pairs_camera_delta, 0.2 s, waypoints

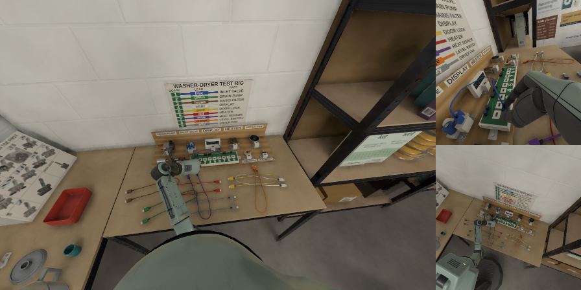R -147 102 899, -5 -2 100, 100 5 5, 2, tips 18 41 149, 21 70 151, 8 54 75, -13 52 67. Base. Head -17 46. Camera 1617, 0 -70 -72

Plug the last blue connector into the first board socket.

position x=-2 y=-6 z=+6 rotation rx=+0.2 ry=+0.0 rz=+0.0 grip=-2 thumb thumb_x=+3 thumb_y=+14 thumb_z=-4 index index_x=+2 index_y=-14 index_z=-5 middle middle_x=+0 middle_y=+0 middle_z=+1 ring ring_x=+0 ring_y=-1 ring_z=+1 | base forward=+0 left=+0 turn_left=+0.0
